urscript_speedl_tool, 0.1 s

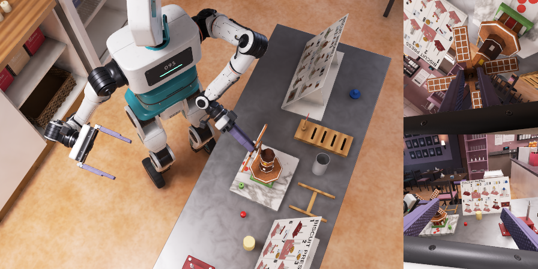R -384 1330 615, 91 16 -38, -41 26 -87, 128. L 88 1494 726, 68 43 -60, 18 69 70, 26. Base. Camera 1725, -6 88 47, 100 7 0

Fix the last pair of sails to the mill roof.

speedl(in_tool([0.000, 0.000, 0.000, 0.00, 0.00, 0.00]), a=5) # right
rq_move(0) # right
speedl(in_tool([-0.004, 0.000, 0.019, 0.00, 0.00, 0.00]), a=5) # left
rq_move(206) # left
set_base([0.000, 0.000, 0.00])
